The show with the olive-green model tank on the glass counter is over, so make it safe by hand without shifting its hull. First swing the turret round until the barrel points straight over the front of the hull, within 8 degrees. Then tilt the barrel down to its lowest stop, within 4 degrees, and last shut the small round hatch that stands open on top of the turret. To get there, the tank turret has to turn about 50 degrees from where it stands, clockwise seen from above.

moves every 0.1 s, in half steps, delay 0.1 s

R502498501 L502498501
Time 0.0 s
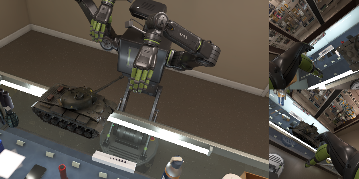C541 R480630495500600499468499405096t515488623i521606624m504606625r487607622l472604602e438608572 L520630414500600500532500595096t515512623i521394624m504394625r487393622l472396602e595617451

Lm500502500
Li498500500m500519499r500511501l500502501
Li496500500m500544485r500542494l502524507
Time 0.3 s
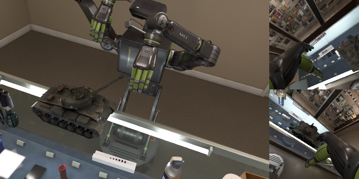C541 R480630495500600499468499405096t515488623i521606624m504606625r487607622l472604602e438608572 L520630414500600500532500595096t515512623i521394624m504396625r487394622l472396602e595617451

Li495500500m501554462r502563467l506554496
Lm502539457r503549448l507560468
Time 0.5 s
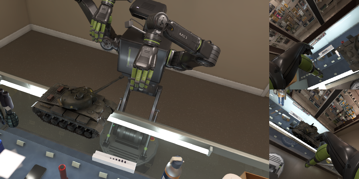C541 R480630495500600499468499405096t515488623i521606624m504606625r487607622l472604602e438608572 L520630414500600501532500595085t515512623i518395624m504430616r487425619l473413608e595617451

Li498500500m502516471r502521458l504536455
Ll501510466
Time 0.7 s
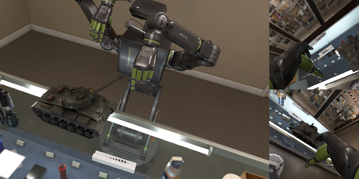C541 R480630495500600499468499405096t515488623i521606624m504606625r487607622l472604602e438608572 L520630414500600501532500595071t515512623i516396624m506456581r490461574l479462576e595617451

Lm500501494l500499487
Rt500501500i500499500m500499500r500499500l500499500 Lt500499500i500501500m500500495r500499495l501499494
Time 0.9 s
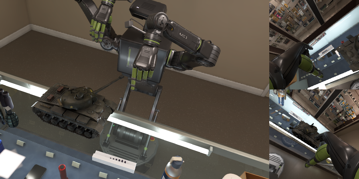C541 R480630495500600499468499405096t515488623i521606624m504606625r487607622l472604602e438608572 L520630414500600500532500595071t515512623i515395624m506457579r490461570l478462564e595617451

R493504494t500512501i500488501m500488500r500488500l500491505 L498500508t500488501i500511501r500499496
R478514481t500512501i500486501l500492504 L494504515t500485501i500513501
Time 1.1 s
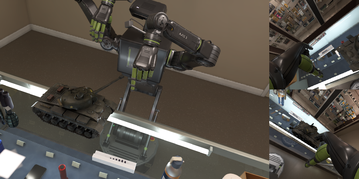C541 R480630495500600499468499405096t515489623i521604625m504605625r487605622l472603603e438608572 L520630414500600500532500595069t515511623i515396624m506457575r490460567l479461561e595617451

R458526465t500513501i500487500m500488500r500489500 L486508525499498498500t500486501i500515501
R443536452t500505501i500499500m500499500r500494500l501495502 L478512533499498496500t500487500i500514500
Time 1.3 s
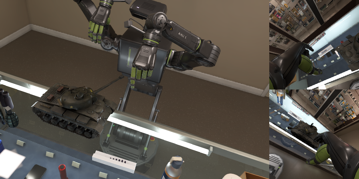C541 R476632492500600499468499405080t515499624i521592625m504595625r488595622l472595607e436608571 L519631416500600500532500595052t515499624i515407625m506456574r490460566l479461560e595617451

R433542443t500516501i500494501m500496500r500495500l500497501 L470514539499498496500t500487500i500513500
R428542439t500504500i500497500m500499500r500497500l500498501 L468516547497498495500t500490500m500500499r500500499l500500499
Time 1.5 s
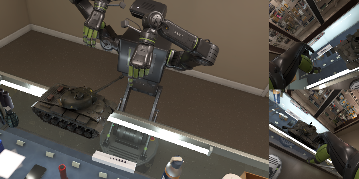C541 R468638485500600500468500405071t515506625i521590626m504593625r488591622l473591609e431612567 L515633421502600500531499595037t515490624i515419625m506456574r490460566l479461560e592616452

R429544438t501512499i500491500m500495500 L466518553497498495500t500496500m499500500r500499500l500499500
R431544438t500495499i500502500m500499500 L468518553499498496500t500497500i500505500m499500500r500499500l500499500
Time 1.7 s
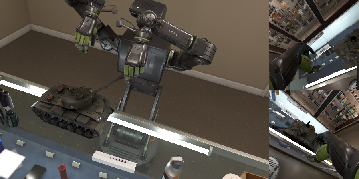C541 R461642480500600500468500405064t515510625i521587626m504591625r488590622l473589609e429613566 L512635425504600499530500595031t515485624i515421625m506456574r490460566l479461559e590615452

R431544438499502502500i500503500m500498500 L467518555499498496500t501487498i501515498m500500498r500500498l500500498
R431542438 L466518553497496495500t500497500i500504500m501500500r500501500l500501500e461484518
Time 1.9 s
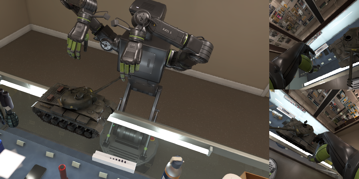C541 R453647473500600500468500405063t515510625i521586626m504590625r488589622l473590609e426616562 L508637431506600499530500595028t515484624i515424625m505457574r490459566l479460559e587614453

R431542438498502499500t500497500 L466520553498496493500t499504500i499494500r500500501e459484519
R431544438m500499500 L468520553498498493500t499507501r500500501e458488517
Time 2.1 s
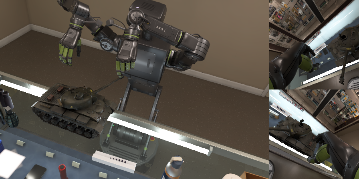C541 R443653464500600500467500406068t515506624i521588626m504589625r488589622l473590609e422619557 L503640438509600497528500596024t515481624i515427625m506457573r490460566l479461559e580612456

R432544441 L469522549498498493500m500500501e462484524
R434546441 L471524548498496493500e461476534
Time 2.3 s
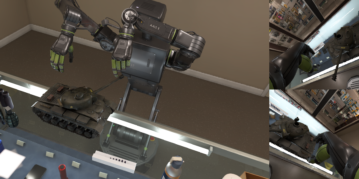C541 R437657459501600500467500406068t515506624i521588626m504589625r488589622l473590609e421620555 L501642442511599497528500596029t515484624i515422625m506457574r490460566l479461559e578611457

R440550447 L475528543499496496500e465484527
R451554454 L479530538
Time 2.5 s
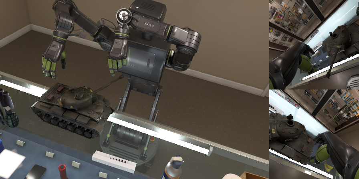C541 R430663453500600500467500406068t515506625i521588626m504588625r488589622l473590609e419622551 L497645446514599496526500597030t515485625i515422625m506457574r490460566l479461559e574609460

R464560467 L485534529
R478564477 L490536520500500500500
